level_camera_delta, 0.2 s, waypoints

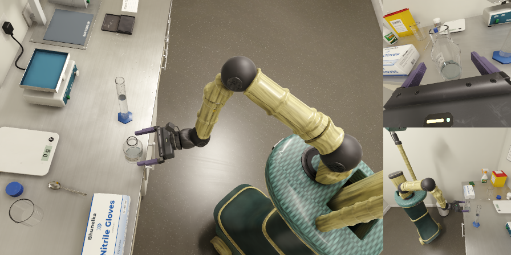R -62 982 416, -95 26 -15, -15 0 99, 110. Camera 1053, 12 88 46, 99 -13 0

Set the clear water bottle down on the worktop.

R534481505500500500500
